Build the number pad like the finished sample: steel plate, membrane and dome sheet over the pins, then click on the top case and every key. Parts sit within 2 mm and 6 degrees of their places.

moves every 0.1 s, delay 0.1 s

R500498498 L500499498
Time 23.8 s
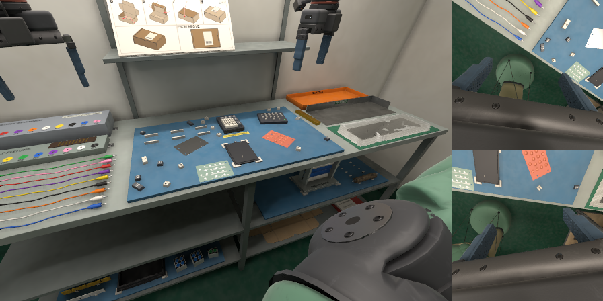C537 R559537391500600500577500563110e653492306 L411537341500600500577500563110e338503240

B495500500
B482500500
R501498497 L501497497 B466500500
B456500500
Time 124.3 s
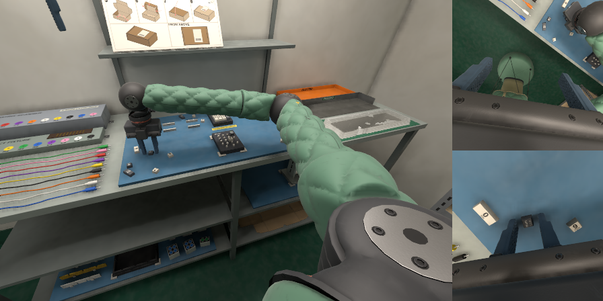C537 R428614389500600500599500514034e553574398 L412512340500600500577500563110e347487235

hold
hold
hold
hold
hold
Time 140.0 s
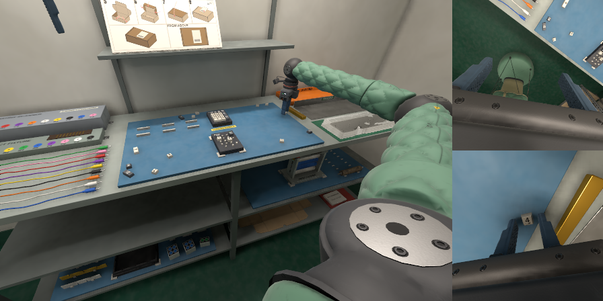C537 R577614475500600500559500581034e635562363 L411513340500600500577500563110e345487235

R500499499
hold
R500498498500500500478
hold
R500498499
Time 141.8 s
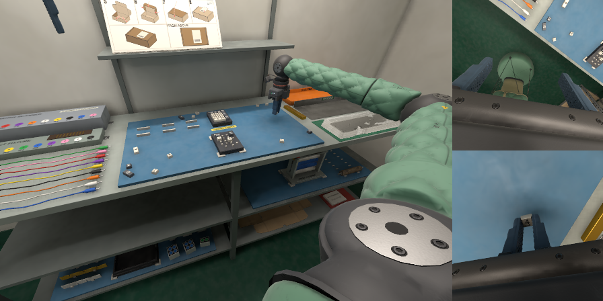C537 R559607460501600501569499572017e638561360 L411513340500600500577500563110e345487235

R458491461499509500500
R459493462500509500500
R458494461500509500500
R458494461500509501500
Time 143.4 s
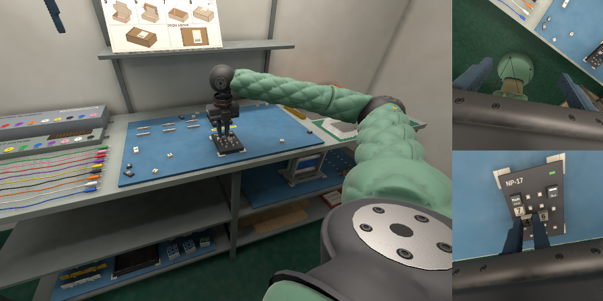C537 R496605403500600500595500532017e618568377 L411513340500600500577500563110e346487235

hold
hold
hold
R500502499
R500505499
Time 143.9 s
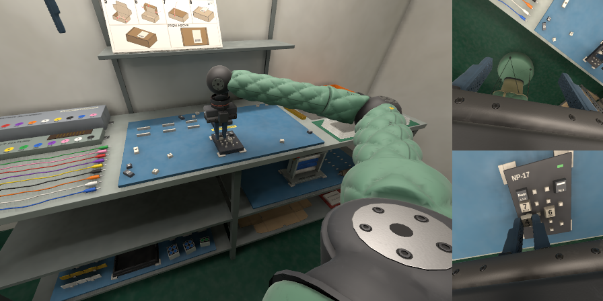C537 R494605402500600500595500532017e617569377 L411513340500600500577500563110e346487235

R501507499
R501506498
R500503498
R500500499501500500510
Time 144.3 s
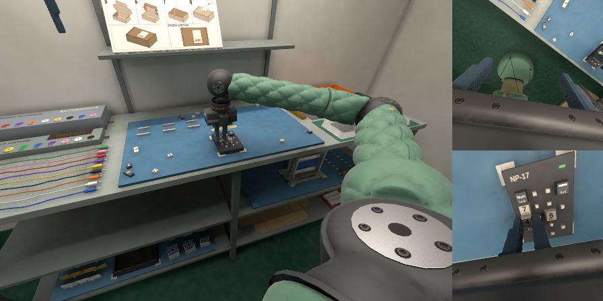C537 R495608401500600500595500532017e617569377 L411513340500600500577500563110e346487235

R500499499501500500504
hold
hold
hold
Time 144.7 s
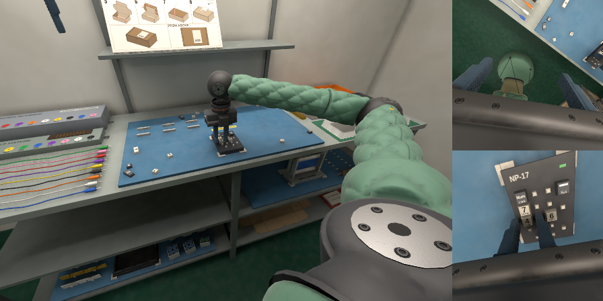C537 R495609401500600500595500532023e617569377 L411513340500600500577500563110e346487235

hold
R499497499
R499492499
R500488499
R500490499
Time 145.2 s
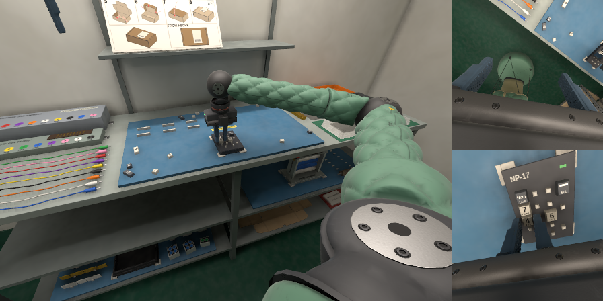C537 R494608401500600500595500532021e617569377 L411513340500600500577500563110e346487235

hold
R500497498
R500498498500500500479
hold
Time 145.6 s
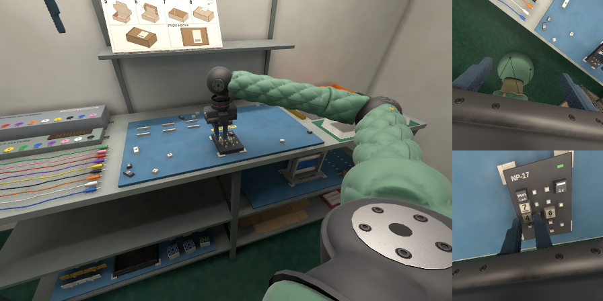C537 R494606401500600500595500532021e617569377 L411513340500600500577500563110e346487235

hold
R500498499
R500499499
R500504499
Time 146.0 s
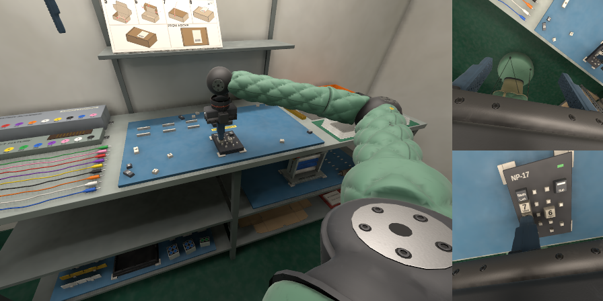C537 R494606401500600500595500532000e617569377 L411513340500600500577500563110e346487235

R500510499
R500513499
R500514499
R500515499
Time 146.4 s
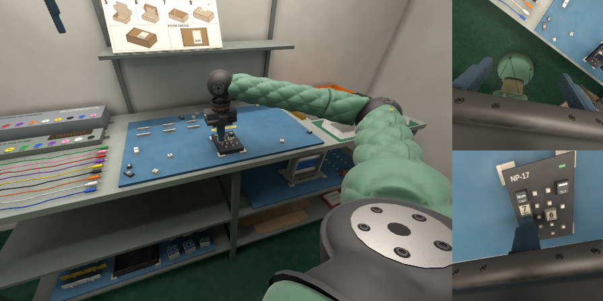C537 R494608402500600501595500532000e617569377 L411513340500600500577500563110e346487236

hold
hold
R500500499
R498487499499500500534e494497504
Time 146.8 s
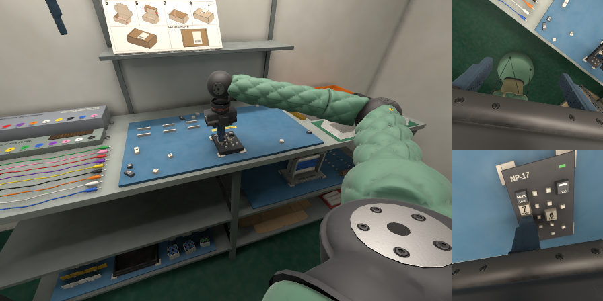C537 R494608403500600501595500532000e617570378 L411513341500600500577500563110e346488237

R486483498500499500500
R472485495
R456491492500498500500
R447493492500497500500
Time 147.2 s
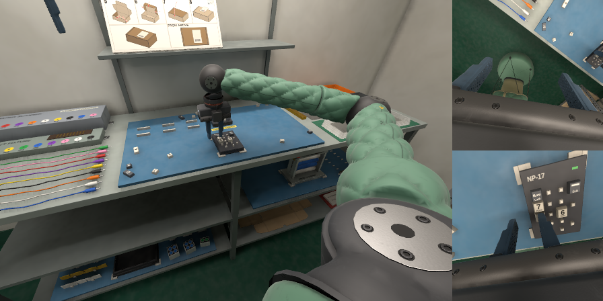C537 R487604401500600500595500533034e611570380 L411513340500600500577500563110e346487235

R442495492500496500500
R441497493501496500500e437508524
R441499493501497500500
R441500492500497500500
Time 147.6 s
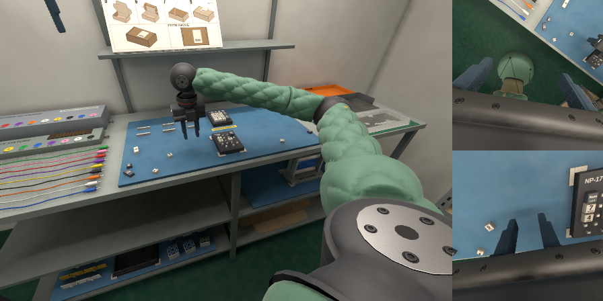C537 R464602398500600500593500538034e589573390 L411513340500600500577500563110e346487235

R442503492500497500500
R442506492500497500500
R442508493501497501500
R443509493501496501500e443506505
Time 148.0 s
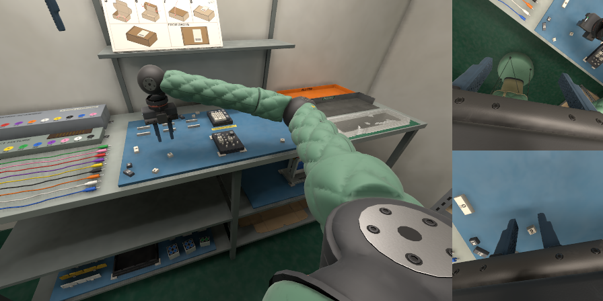C537 R440604396501600499591500541034e565576396 L412512340500600500577500563110e347487235

R446509493501496501500e444507502
R452509493500497500500e450507500
R464509494
R475508496500499501500
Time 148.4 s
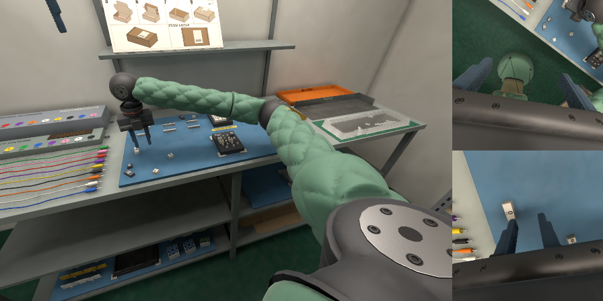C537 R419609394501600500589500545034e544579398 L412513340500600500577500563110e347487235

R488504498
hold
R500499499501500500500
hold
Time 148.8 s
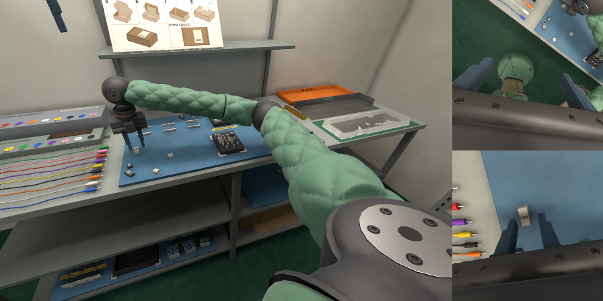C537 R415611393500600500589500546034e538580397 L412513340500600500577500563110e347487235

hold
R497500499500501500500
R495502499500502500500
R496506499500502500500
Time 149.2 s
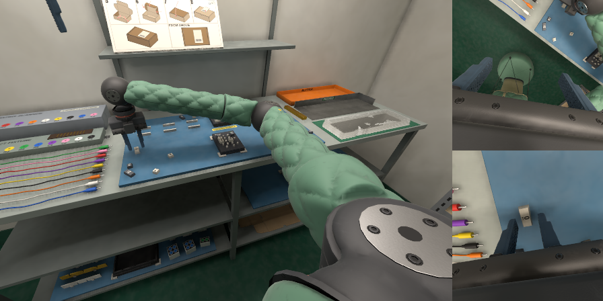C537 R414612393500600500589500545034e538580397 L412513340500600500577500563110e347487235

R499508499
R500506499
R500502499500500500478
hold
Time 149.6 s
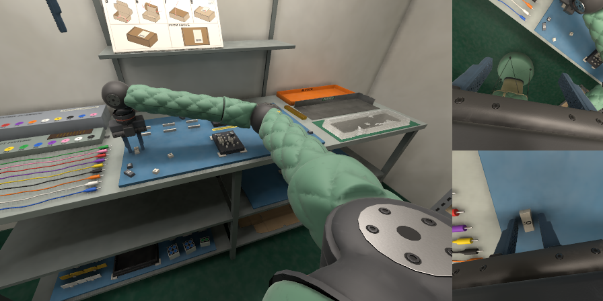C537 R413615393500600500590500544034e537582397 L412513340500600500577500563110e347487235

hold
hold
R500497498
R500492498500500500495
R502487499500499500500
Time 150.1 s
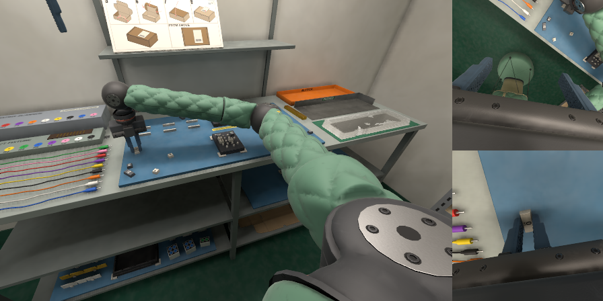C537 R413615393500600500590500544017e537582397 L412513340500600500577500563110e347487235

R513485499500494500500
R527486499500487500500
R542487499500481500500
R550488499500477500500e544493500
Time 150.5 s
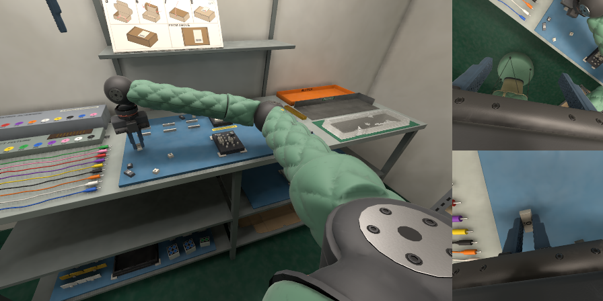C537 R419610393500600500586500552017e542580397 L412513340500600500577500563110e347487235

R555488499500474500500
R556487499500474500500
R556489499500474499500
R555491499500474499500
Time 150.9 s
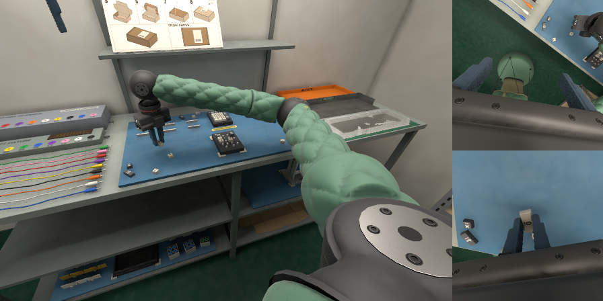C537 R439606393499600500563500578017e563576397 L412513340500600500577500563110e347487235

R554493498500474499500
R556494499500474500500
R554496499500474500500
R556498499500474499500e554491481
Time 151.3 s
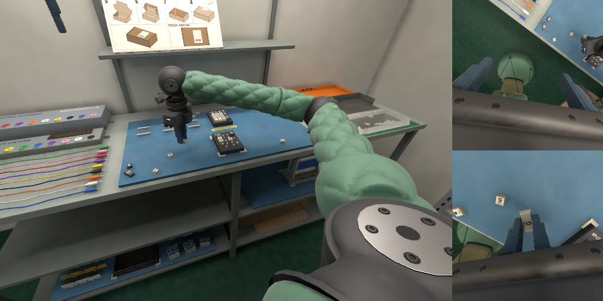C537 R462603393499600500531500595017e585574392 L412513340500600500577500563110e346487235

R554500499500474499500e552490479
R553500499500475499500
R550502498500476499500
R545501498500479500500
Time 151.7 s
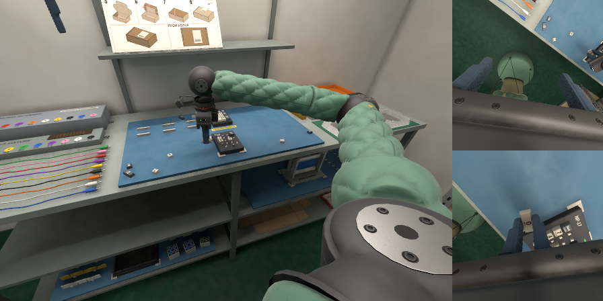C537 R484604393500600500494500600017e608569382 L412513340500600500577500563110e346487235

R534502499500483500500
R523501499500489500500
R511500500500494499500
hold
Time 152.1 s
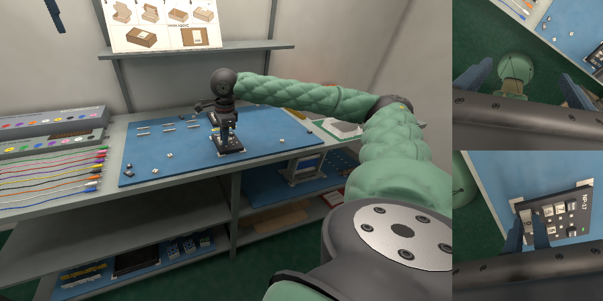C537 R498605393500600500470500595017e622566374 L411513340500600500577500563110e345487235

R500499499
hold
hold
R501501498
